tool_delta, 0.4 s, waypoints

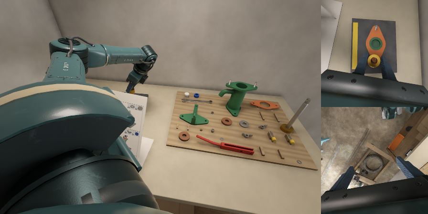R 489 187 -205, 0 100 0, -58 0 81, 110. L -148 429 656, -47 87 17, 35 0 94, 33. Base. Head 54 40. Camera 558, 0 64 76, 100 0 0

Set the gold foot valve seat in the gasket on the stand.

R500500500 L536503559511501480494 B500500500 E500500
